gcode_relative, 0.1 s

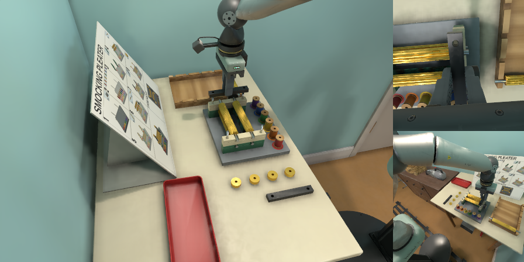R 530 -354 121, 0 0 -100, 0 -100 0, 17. Camera 761 275 612, -15 -69 -71, -98 22 -1

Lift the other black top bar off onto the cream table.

G91 G1 X4.5 Y21.0 Z5.0 A0.0 B0.0 C0.0 S0.0
